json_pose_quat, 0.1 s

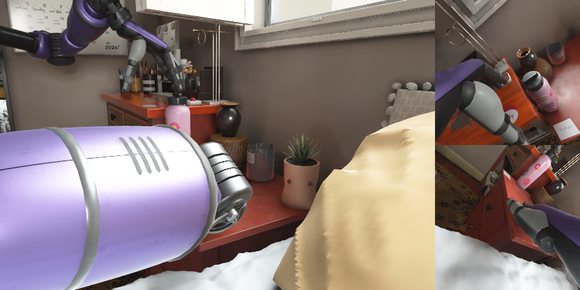R 669 -475 570, 19 11 -98, 37 91 18, 52, tips 97 182 130, 47 251 169, 7 268 179, -30 254 170, -69 215 149. L 771 134 925, 0 0 -100, -100 0 0, 168, tips 26 19 216, 37 -182 218, 7 -183 219, -22 -184 213, -49 -181 180. Camera 398 -986 981, 49 84 -23, 86 -50 0
{"right": {"position": [0.669, -0.475, 0.570], "rotation": [0.083, 0.194, 0.975, 0.075], "gripper": 0.052, "thumb": [0.097, 0.182, 0.130], "index": [0.047, 0.251, 0.169], "middle": [0.007, 0.268, 0.179], "ring": [-0.030, 0.254, 0.170], "little": [-0.069, 0.215, 0.149]}, "left": {"position": [0.771, 0.134, 0.925], "rotation": [0.000, 0.707, -0.707, 0.000], "gripper": 0.168, "thumb": [0.026, 0.019, 0.216], "index": [0.037, -0.182, 0.218], "middle": [0.007, -0.183, 0.219], "ring": [-0.022, -0.184, 0.213], "little": [-0.049, -0.181, 0.180]}}

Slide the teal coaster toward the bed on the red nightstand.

{"right": {"position": [0.665, -0.478, 0.560], "rotation": [0.071, 0.192, 0.978, 0.041], "gripper": 0.037, "index": [0.048, 0.247, 0.173], "middle": [0.008, 0.256, 0.191]}, "left": {"position": [0.772, 0.134, 0.925]}}
